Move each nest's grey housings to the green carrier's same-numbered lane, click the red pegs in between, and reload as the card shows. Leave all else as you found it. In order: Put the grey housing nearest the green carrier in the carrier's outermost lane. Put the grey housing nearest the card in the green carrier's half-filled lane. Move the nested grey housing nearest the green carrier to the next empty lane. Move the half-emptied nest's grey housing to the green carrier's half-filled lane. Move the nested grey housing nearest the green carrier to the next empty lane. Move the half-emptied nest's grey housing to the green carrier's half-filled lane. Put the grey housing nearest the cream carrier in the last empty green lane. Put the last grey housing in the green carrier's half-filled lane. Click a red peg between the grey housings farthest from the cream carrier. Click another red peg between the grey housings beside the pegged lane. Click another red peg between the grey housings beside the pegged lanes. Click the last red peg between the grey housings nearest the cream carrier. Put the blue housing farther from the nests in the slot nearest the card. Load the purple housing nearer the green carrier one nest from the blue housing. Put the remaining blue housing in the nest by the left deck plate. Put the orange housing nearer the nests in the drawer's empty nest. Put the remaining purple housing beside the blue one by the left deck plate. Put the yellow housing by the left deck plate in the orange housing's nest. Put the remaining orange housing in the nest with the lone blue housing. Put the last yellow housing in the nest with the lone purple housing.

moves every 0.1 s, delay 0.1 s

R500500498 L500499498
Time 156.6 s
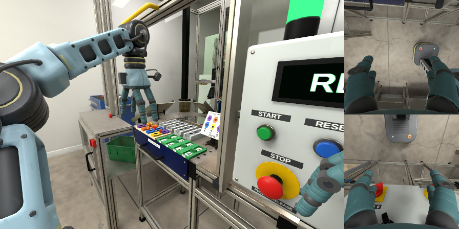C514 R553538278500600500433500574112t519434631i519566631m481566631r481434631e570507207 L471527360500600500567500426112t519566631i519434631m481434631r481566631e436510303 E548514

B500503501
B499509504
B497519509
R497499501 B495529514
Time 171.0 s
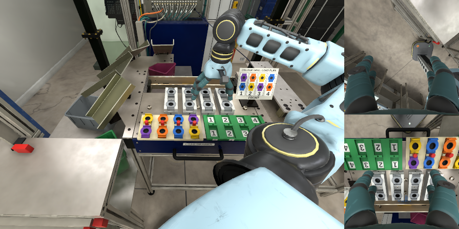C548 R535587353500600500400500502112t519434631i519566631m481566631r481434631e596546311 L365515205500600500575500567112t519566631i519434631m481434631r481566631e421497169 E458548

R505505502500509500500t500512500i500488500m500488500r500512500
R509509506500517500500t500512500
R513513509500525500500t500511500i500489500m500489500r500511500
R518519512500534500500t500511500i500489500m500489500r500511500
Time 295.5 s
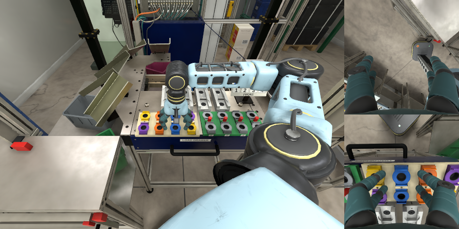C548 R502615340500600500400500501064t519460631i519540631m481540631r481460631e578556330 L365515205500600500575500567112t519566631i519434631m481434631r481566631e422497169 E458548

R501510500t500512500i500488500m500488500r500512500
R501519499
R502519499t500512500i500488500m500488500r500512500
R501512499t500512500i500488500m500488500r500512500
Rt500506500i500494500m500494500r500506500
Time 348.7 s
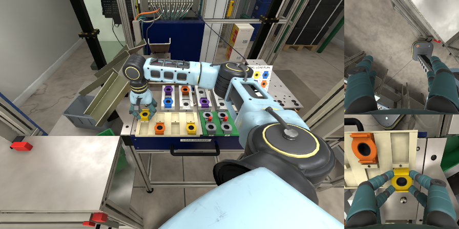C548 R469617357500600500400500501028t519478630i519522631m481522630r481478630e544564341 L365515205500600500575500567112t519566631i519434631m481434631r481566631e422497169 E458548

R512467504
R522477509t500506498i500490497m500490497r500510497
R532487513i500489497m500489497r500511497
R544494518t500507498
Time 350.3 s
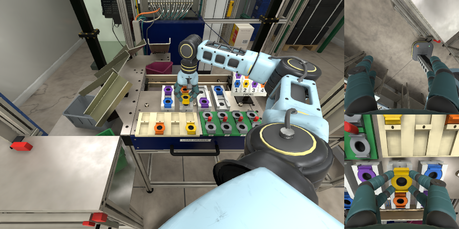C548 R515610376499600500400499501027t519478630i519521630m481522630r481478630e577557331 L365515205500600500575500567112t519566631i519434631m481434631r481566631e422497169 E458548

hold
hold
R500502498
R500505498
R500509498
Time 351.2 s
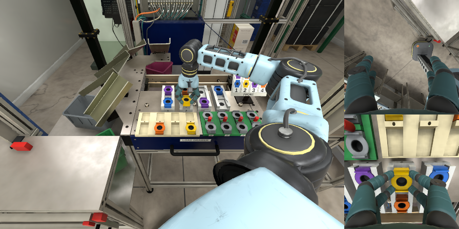C548 R515614376500600500400500501027t519478630i519521630m481522630r481478630e577557330 L365515205500600500575500567112t519566631i519434631m481434631r481566631e422497169 E458548

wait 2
Rt500504499i500494498m500494498r500507498
Rt500499500i500499500m500499500r500499500
Rt500498500i500502500m500502500r500498500
Rt500496500i500504500m500504500r500496500
Rt500496500i500504500m500504500
Rt500498500r500497500
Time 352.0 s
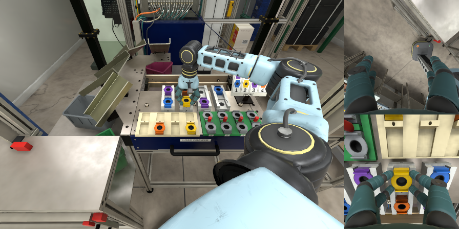C548 R515614375500600500400500501032t519476630i519524631m481524631r481476631e578557330 L365515205500600500575500567112t519566631i519434631m481434631r481566631e422497169 E458548

Rt500498500i500503500m500502500r500497500
Rm500502500
Rt500498501
Ri500502501
hold
Rt500499500i500501500
Rm500501501
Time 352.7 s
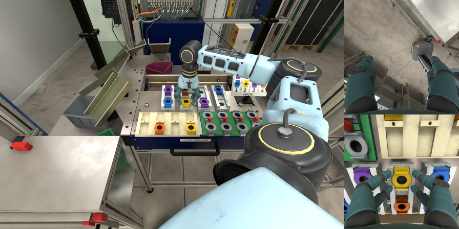C548 R515614375500600500400500501042t519471631i519529631m481529631r481472631e578557330 L365515205500600500575500567112t519566631i519434631m481434631r481566631e422497169 E458548

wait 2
R501492500t500489500i500511500m500511500r500488500
R500484499
R500478499
R500479498
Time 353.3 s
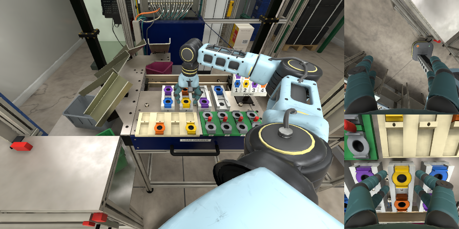C548 R515612375500600500400500501059t519462631i519537631m481537631r481463631e578557330 L365515205500600500575500567112t519566631i519434631m481434631r481566631e422497169 E458548

R497484495
R493491491
R487496483
R481499476
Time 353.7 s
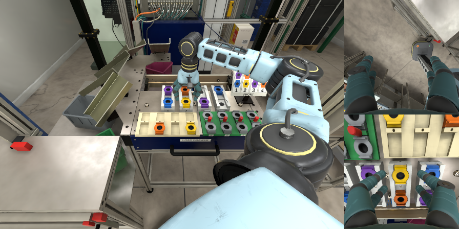C548 R514607374500600500400500501063t519460631i519540631m481539631r481460631e577557331 L365515205500600500575500567112t519566631i519434631m481434631r481566631e422497169 E458548

R473499466e492499506
R467499459
R462499453
R459499450
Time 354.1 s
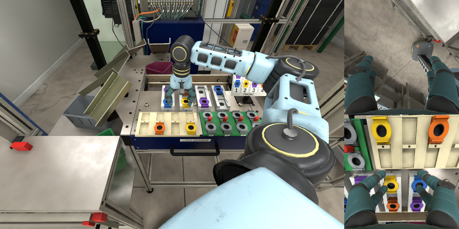C548 R506607364500600500400500501063t519460631i519540631m481540631r481460631e576556332 L365515205500600500575500567112t519566631i519434631m481434631r481566631e422497169 E458548

R460500450
R461501452
R466511457
R472521464
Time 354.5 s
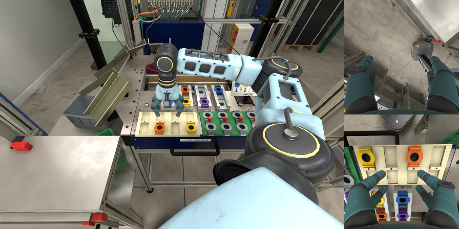C548 R493607349500600501400500501063t519460631i519540631m481540631r481460631e569558335 L365515205500600500575500567112t519566631i519434631m481434631r481566631e422497169 E458548

R479524473
R486520481
R492512488
hold
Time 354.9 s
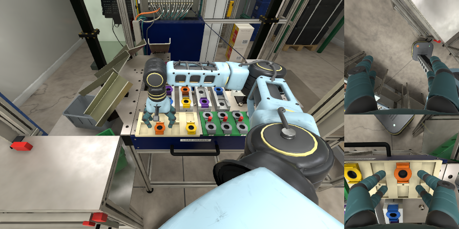C548 R486614341500600500400500501063t519460631i519540631m481540631r481460631e563562338 L365515205500600500575500567112t519566631i519434631m481434631r481566631e422497169 E458548

hold
hold
hold
R501510500t500506500i500494500m500494500r500506500
R501518500t500512500i500488500m500488500r500513500
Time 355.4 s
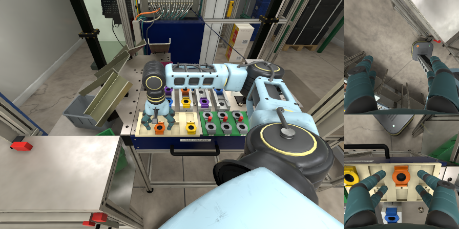C548 R486615340500600500400500501063t519460631i519540631m481540631r481460631e562562338 L365515205500600500575500567112t519566631i519434631m481434631r481566631e422497169 E458548

R501519500t500512500i500488500m500488500
Rt500512500i500488500m500488500r500512500
Rt500512500i500488500m500488500r500512500
R501501499t500502500i500497500m500496500r500503500
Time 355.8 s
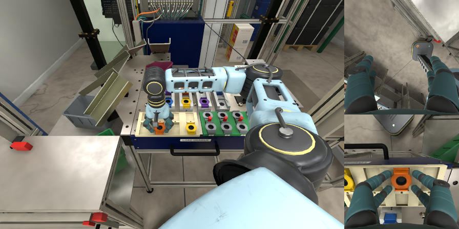C548 R486620340500600500400500501038t519473631i519528631m481528631r481472631e562564337 L365515205500600500575500567112t519566631i519434631m481434631r481566631e422497169 E458548

Rt500505499i500492498m500491498r500508499
Rt500508497i500487495m500487495r500512496
Rt500510497i500485495m500485495r500514496
hold
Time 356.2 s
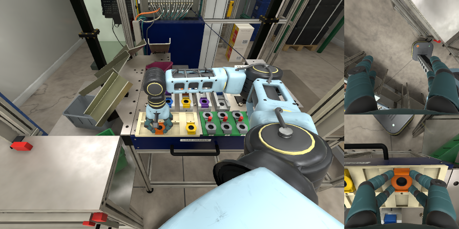C548 R486620340500600500400500501029t519478631i519523631m481522631r481477631e562564338 L365515205500600500575500567112t519566631i519434631m481434631r481566631e422497169 E458548

Ri500487496m500487496r500513496
R501498500
R501493500
R501485500
R501475499
R501467499
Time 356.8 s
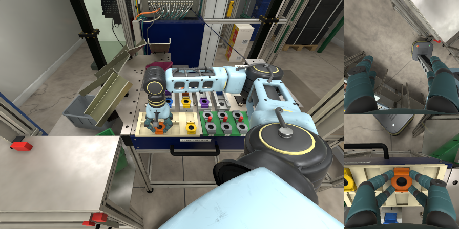C548 R486619341500600500400500501027t519479631i519522630m481522631r481478631e563563337 L365515205500600500575500567112t519566631i519434631m481434631r481566631e422497169 E458548

R505465501
R511467504
R521477509
R530487514
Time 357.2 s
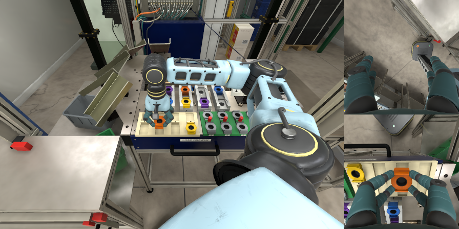C548 R487609341499600500400499500027t519479631i519522630m481522631r481478631e563561338 L365515205500600500575500567112t519566631i519434631m481434631r481566631e422497169 E458548

R541495520
R551498524
R558499527
R562499529
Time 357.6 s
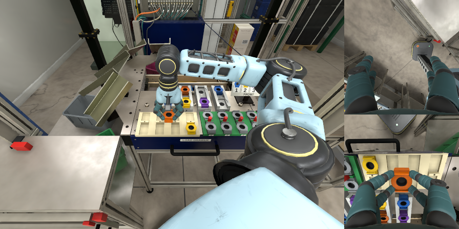C548 R497606346499600500400499500027t519479631i519522630m481521631r481478631e573558333 L365515205500600500575500567112t519566631i519434631m481434631r481566631e422497169 E458548

R563499530
R564499530
R564499530
R564499529e526489472
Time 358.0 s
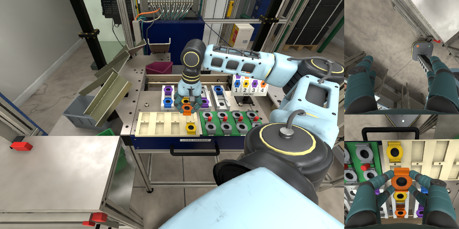C548 R514606354499600500400499500027t519479631i519522630m481521631r481478631e586553324 L365515205500600500575500567112t519566631i519434631m481434631r481566631e421497169 E458548

R564499530e522492474
R563499529
R562500528
R558501527
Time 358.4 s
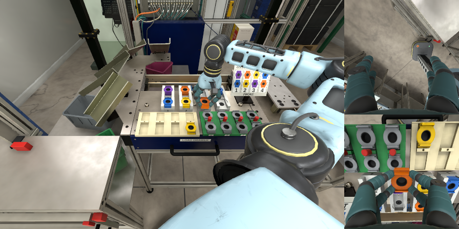C548 R536605365499600500400499500027t519479631i519522630m481521631r481478631e594549315 L365515205500600500575500567112t519566631i519434631m481434631r481566631e421497169 E458548

R551504524
R543508520
R532513514
R523514509
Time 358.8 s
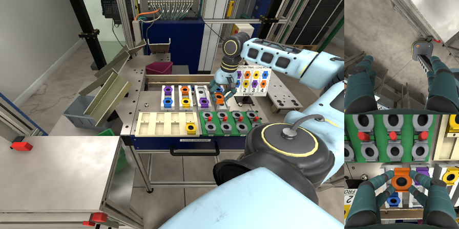C548 R552607373499600499400499500027t519479631i519522630m481521631r481478631e597548311 L365515205500600500575500567112t519566631i519434631m481434631r481566631e421497169 E458548

R513511505
hold
hold
R501500499
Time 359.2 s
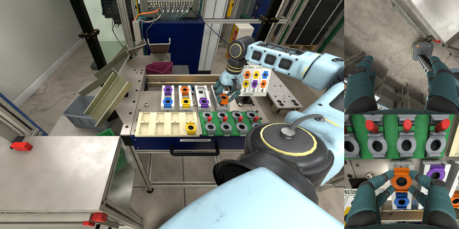C548 R558611376499600500400499500027t519479631i519522630m481521631r481478631e597548310 L365515205500600500575500567112t519566631i519434631m481434631r481566631e421497169 E458548

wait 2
R500503498500499500500
R500506498
R500509498
R500510499
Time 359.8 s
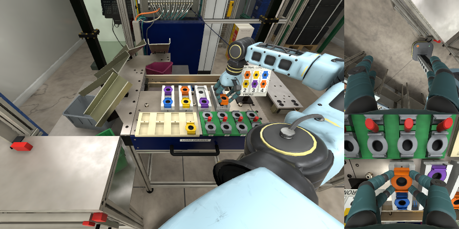C548 R558612376500600500400500500027t519479631i519522630m481521631r481478631e597548310 L365515205500600500575500567112t519566631i519434631m481434631r481566631e421497169 E458548

Ri500488497m500488496r500514495
R501504499
hold
hold
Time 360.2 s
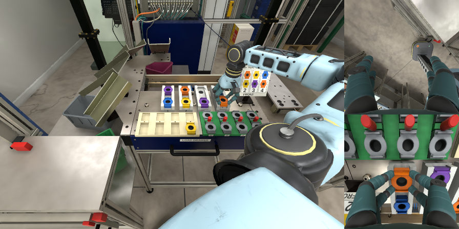C548 R558614376500600500400500500027t519479631i519522631m481522631r481478630e597548310 L365515205500600500575500567112t519566631i519434631m481434631r481566631e421497169 E458548

hold
Rt500504499i500493498m500493498r500507498
Rt500499500i500499500m500499500r500499500
Rt500498500i500502500m500502500r500498500
Rt500496500i500504500m500504500r500496500
Rt500494500i500506500m500506500r500495500
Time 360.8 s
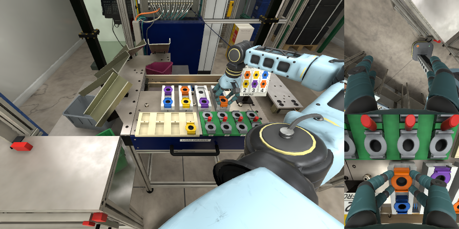C548 R558614376500600500400500500031t519477631i519524631m481523631r481476630e597548310 L365515205500600500575500567112t519566631i519434631m481434631r481566631e421497169 E458548

Rt500494500i500506500m500506500r500495500
Ri500503500m500504500
Rt500499500
hold
hold
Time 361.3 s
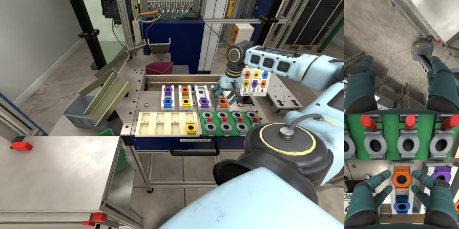C548 R558614376500600500400500500042t519471631i519529631m481529631r481471630e597548310 L365515205500600500575500567112t519566631i519434631m481434631r481566631e421497169 E458548

R500492499t500489500i500511500m500511500r500489500
R500484499
R500479499
R500479498m500504500r500496500
R497484495
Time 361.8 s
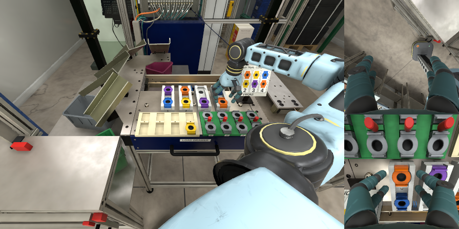C548 R558611376500600500400500500061t519461631i519538631m481538631r481462631e597548310 L365515205500600500575500567112t519566631i519434631m481434631r481566631e421497169 E458548

R492490491
R485496486
R478498480
R470499472
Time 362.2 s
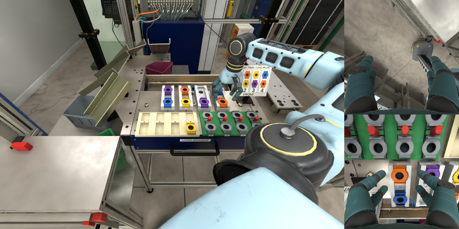C548 R556607374500600500400500500063t519460631i519540631m481540631r481461631e597547309 L365515205500600500575500567112t519566631i519434631m481434631r481566631e421497169 E458548

R463499466500500500500e501503499
R458499461
R455500458
R453500457
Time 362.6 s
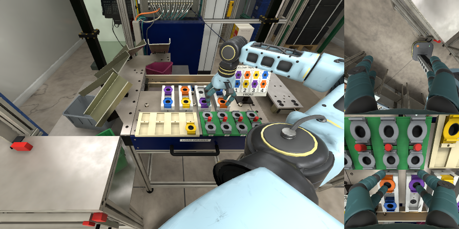C548 R546607365500600500400500500063t519460631i519540631m481540631r481461631e598547309 L365515205500600500575501567112t519566631i519434631m481434631r481566631e421497169 E458548

R453500457
R454499458
R456501460
R462511465
